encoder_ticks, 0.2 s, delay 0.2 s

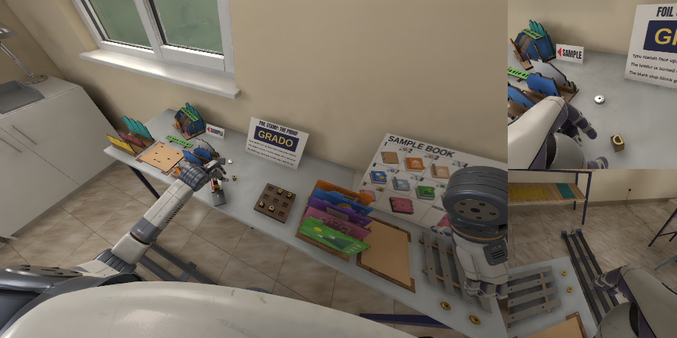R joints -22 119 4 139 -90 93 34, 299 -432 1007, 30 -27 -92, -86 -49 -14, 96, tips 15 -12 123, 21 106 124, 4 106 125, -13 107 122, -28 104 102. L joints 8 30 -19 108 14 -62 66, 562 217 823, 23 -42 -88, -88 -47 0, 15, tips 15 -26 124, 15 -68 125, 7 -44 74, -10 -40 66, -21 -39 59. Torso joints 720. Base. Head 10 50. Camera 126 13 1427, 63 11 -77, 17 -99 0
1803,3398,2094,3625,1026,3103,2439,96,15,-12,123,21,106,124,4,106,125,-13,107,122,-28,104,102,2142,2389,1829,3275,2212,1348,2802,15,15,-26,124,15,-68,125,7,-44,74,-10,-40,66,-21,-39,59,720,0,0,2048,2156,2618

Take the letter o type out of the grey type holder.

1801,3398,2096,3624,1026,3103,2439,96,15,-12,123,21,106,124,4,106,125,-13,107,122,-28,104,102,1971,2465,1939,3323,2334,1549,2810,14,15,-26,124,15,-68,126,7,-44,75,-10,-40,65,-21,-39,59,720,0,0,2048,2155,2618
